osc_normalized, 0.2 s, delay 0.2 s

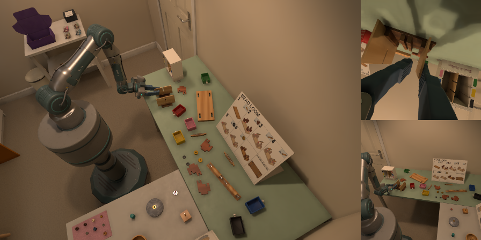R 581 -151 71, 71 -57 -41, 62 78 -1, 21. Base. Camera -55 -995 1164, 39 41 -82, 61 -78 -10

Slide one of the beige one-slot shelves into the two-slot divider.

[-0.003, -0.003, 0.003, 0.000, 0.000, 0.000, 1.00, 0.000, 0.000, 0.000]
